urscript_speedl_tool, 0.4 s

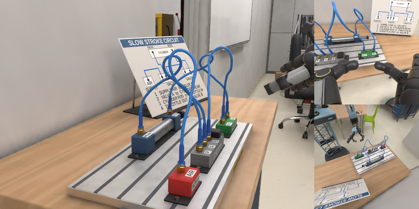R 296 154 800, -68 53 50, 59 -1 81, 40, tips 0 -33 158, 30 124 157, 0 30 160, -30 124 157. Base. Camera 319, 0 24 97, 100 0 0

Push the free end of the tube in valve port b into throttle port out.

halt
